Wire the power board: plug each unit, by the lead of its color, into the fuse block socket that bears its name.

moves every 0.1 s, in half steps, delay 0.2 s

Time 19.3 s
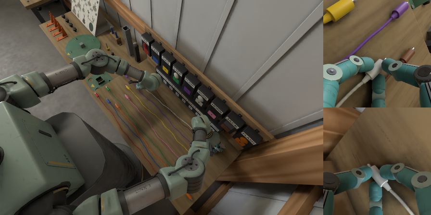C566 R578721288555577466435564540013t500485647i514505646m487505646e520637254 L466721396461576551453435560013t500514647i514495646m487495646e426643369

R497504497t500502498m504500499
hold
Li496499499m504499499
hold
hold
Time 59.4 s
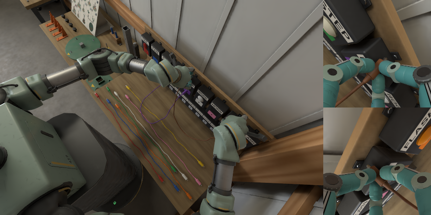C566 R578657303552574543443567453010t500490644i513505646m487505646e527635214 L532657358551574543557433548010t500511644i513495645m487495646e439631360

hold
R496502499508500490500i496500499m504500499e494524492 L494502500508500490500i497501499m503500499
R494504498518500479500t500500499i499500500m501500500 L492506497518500479500i500500499m501500500
R491508495523500470500t500498500i501501500m499501500 L491510497525500471500t500502500i501499500m499499500e481548512
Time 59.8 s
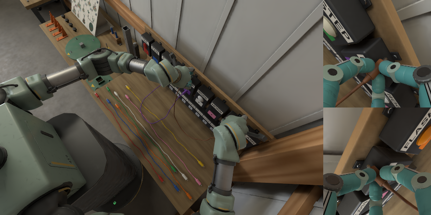C566 R578657303552573543444568453010t500490645i513505646m487505646e526635213 L532657358552573544556432547010t500511644i513495646m487495646e438631360

R491510495527500467500i502501500m498501500 L493512495527498467500
R492512497527502467500t500498500 L492514497527498467500t500501500
R494512500526500469500 L495512496524498468500
R494508500519500477500i499500500m500501500 L495510496518500479500
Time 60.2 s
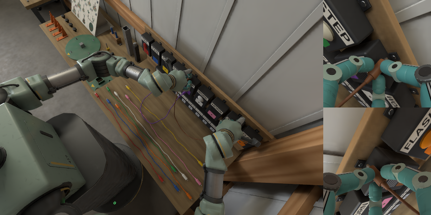C566 R577658302564556552457583464014t500487645i515506646m485506646e523643206 L531658358563556554543417536014t500514645i514495645m486495646e435639362

L496506499
Rt500503499 Lt500497499
hold
Lt500496499
